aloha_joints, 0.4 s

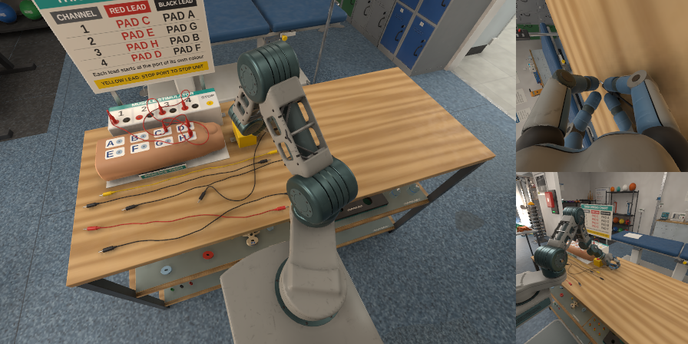R joints 24 -41 43 120 42 -16 -82, 693 -154 843, 63 -49 -60, 9 82 -57, 18, tips 0 -19 156, 18 0 156, 0 18 155, -15 0 155. Torso joints 566. Base. Head -18 56. Camera 7 141 1526, 53 -17 -83, -31 -95 0
[0.422, -0.709, 0.745, 2.102, 0.738, -0.275, -1.422, 0.11, 0.000, -0.019, 0.156, 0.018, 0.000, 0.156, 0.000, 0.018, 0.155, -0.015, 0.000, 0.155, 0.566, 0.000, 0.000, 0.000, -0.316, 0.975]

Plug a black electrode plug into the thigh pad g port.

[0.426, -0.710, 0.667, 2.122, 0.726, -0.230, -1.466, 0.12, 0.000, -0.020, 0.156, 0.016, 0.000, 0.155, 0.000, 0.018, 0.156, -0.016, 0.000, 0.155, 0.566, 0.000, 0.000, 0.000, -0.314, 0.974]
